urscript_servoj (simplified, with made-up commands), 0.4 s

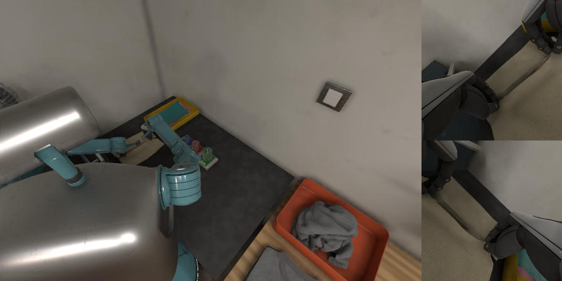R joints 52 6 -42 63 34 -59 -3, 610 -36 17, 0 0 -100, 80 59 0, 0, tips 15 41 123, 21 55 125, 4 56 124. L joints 76 19 -101 95 34 -94 120, 505 102 18, 2 1 -100, -81 -58 -3, 0, tips 15 -41 122, 21 -54 124, 4 -58 124. Torso joints 306. Base. Camera -204 -274 903, 64 -10 -76, -15 -99 1
right: servoj([0.9142, 0.1039, -0.7397, 1.1053, 0.5964, -1.0355, -0.0549])
right: rq_move(255)
right: set_thumb([0.015, 0.041, 0.123])
right: set_index([0.021, 0.055, 0.125])
right: set_middle([0.004, 0.056, 0.124])
left: servoj([1.3295, 0.3234, -1.7608, 1.6517, 0.5905, -1.6332, 2.0959])
left: rq_move(255)
left: set_thumb([0.015, -0.041, 0.122])
left: set_index([0.021, -0.054, 0.124])
left: set_middle([0.004, -0.058, 0.124])
set_torso([0.306])
set_base([0.000, 0.000, 0.0000])

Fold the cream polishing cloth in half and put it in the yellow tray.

right: servoj([0.9215, 0.1129, -0.7347, 1.1412, 0.5980, -1.0712, -0.0420])
right: set_thumb([0.016, 0.046, 0.121])
right: set_index([0.020, 0.049, 0.123])
right: set_middle([0.004, 0.055, 0.124])
left: servoj([1.3467, 0.3329, -1.7436, 1.6805, 0.6062, -1.6592, 2.0874])
left: set_thumb([0.016, -0.045, 0.121])
left: set_index([0.021, -0.052, 0.123])
left: set_middle([0.004, -0.057, 0.124])
set_base([0.000, 0.000, -0.0001])
